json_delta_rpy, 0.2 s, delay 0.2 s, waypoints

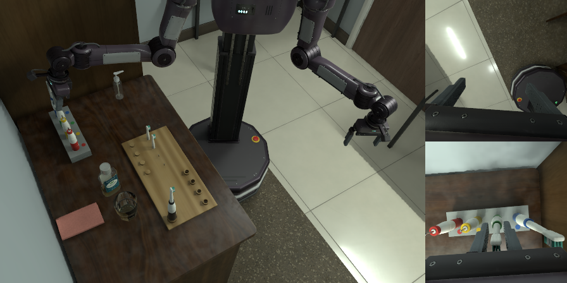R 251 -705 161, 13 -24 -96, -87 -49 0, 26. L 375 457 106, 0 0 -100, 0 -100 0, 110. Base. Camera 1217 -239 1256, -59 8 -80, 4 100 7

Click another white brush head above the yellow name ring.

{"right": {"position": {"x": 0.0, "y": -0.9, "z": 0.7}, "rotation": {"roll": -0.2, "pitch": 0.1, "yaw": 0.2}}, "left": {"position": {"x": 0.1, "y": 0.3, "z": -0.1}, "rotation": {"roll": 0.0, "pitch": -0.1, "yaw": 0.0}}}
